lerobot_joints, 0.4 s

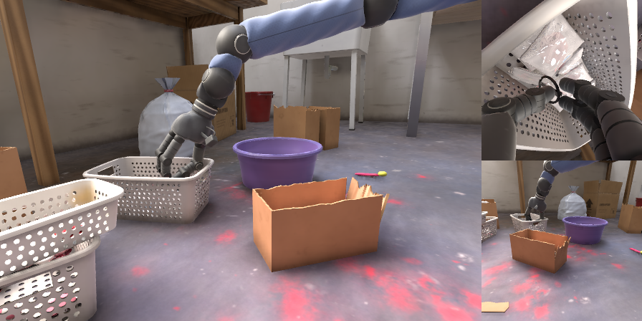R joints 80 31 -99 43 -46 -9 76, 1147 -470 95, 50 -11 -86, 79 46 40, 5, tips 0 -22 176, 15 5 177, -15 6 178. Torso joints 13. Camera 1135 235 309, -23 -94 -26, -97 25 -3
{"j1.pos": 79.9, "j2.pos": 31.0, "j3.pos": -98.8, "j4.pos": 42.8, "j5.pos": -46.1, "j6.pos": -9.4, "j7.pos": 75.8, "grip.pos": 3, "thumb_x.pos": 0.0, "thumb_y.pos": -21.7, "thumb_z.pos": 175.6, "index_x.pos": 15.2, "index_y.pos": 5.4, "index_z.pos": 177.3, "middle_x.pos": -15.2, "middle_y.pos": 6.1, "middle_z.pos": 177.7, "t1.pos": 13.1}

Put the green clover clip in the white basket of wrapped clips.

{"j1.pos": 80.0, "j2.pos": 31.0, "j3.pos": -98.8, "j4.pos": 42.8, "j5.pos": -46.1, "j6.pos": -9.4, "j7.pos": 75.9, "grip.pos": 15, "thumb_x.pos": 0.0, "thumb_y.pos": -23.3, "thumb_z.pos": 176.6, "index_x.pos": 15.2, "index_y.pos": 19.8, "index_z.pos": 178.3, "middle_x.pos": -15.2, "middle_y.pos": 21.1, "middle_z.pos": 177.7, "t1.pos": 13.1}
